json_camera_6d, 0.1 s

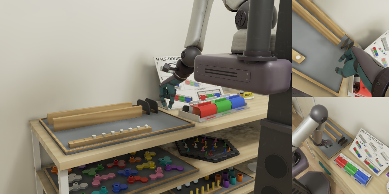R 90 31 1133, -1 98 22, -60 -18 78, 10, tips 15 29 124, 15 65 126, 7 43 74, -10 40 66, -21 39 59. Base. Camera 369, 1 -98 -22
{"arm": {"position": [0.090, 0.031, 1.133], "rotation": [-0.799, 0.123, -0.589, -0.602, -0.182, 0.778], "gripper": 0.010, "thumb": [0.015, 0.029, 0.124], "index": [0.015, 0.065, 0.126], "middle": [0.007, 0.043, 0.074], "ring": [-0.010, 0.040, 0.066], "little": [-0.021, 0.039, 0.059]}, "base": [0.000, 0.000, 0.000]}

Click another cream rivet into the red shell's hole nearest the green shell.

{"arm": {"position": [0.034, 0.041, 1.088], "rotation": [-0.807, 0.121, -0.578, -0.590, -0.182, 0.786], "gripper": 0.010, "thumb": [0.015, 0.028, 0.124], "index": [0.015, 0.065, 0.125], "middle": [0.007, 0.043, 0.073], "ring": [-0.010, 0.040, 0.065], "little": [-0.021, 0.039, 0.059]}, "base": [0.000, 0.000, 0.000]}
